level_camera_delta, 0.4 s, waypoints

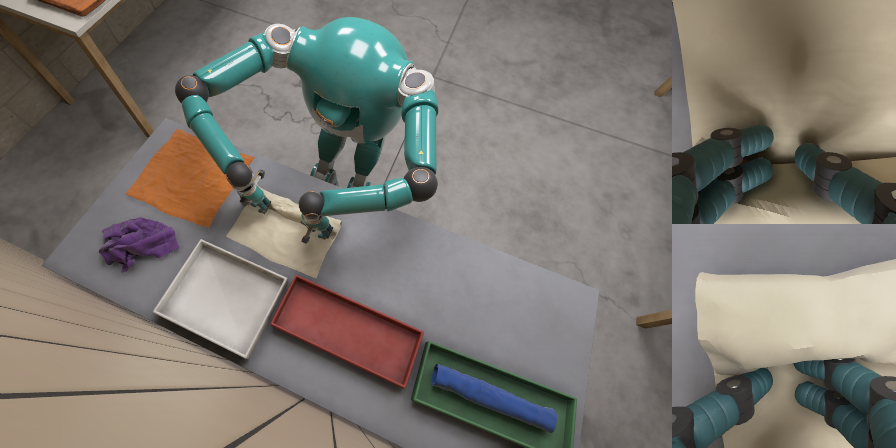R -248 1093 567, 4 99 9, 91 0 -41, 13, tips 0 -16 146, 12 14 147, -12 14 146. L -38 1093 474, 4 99 10, -91 0 42, 13, tips 0 16 145, 12 -15 147, -12 -14 147. Base. Camera 1116, 2 91 42, 100 -2 0

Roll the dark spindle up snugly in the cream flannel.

R499499499500500500499t500500500i500500499m500500500 L499499498500500500501t500500500i500500500m500500500 B500500500
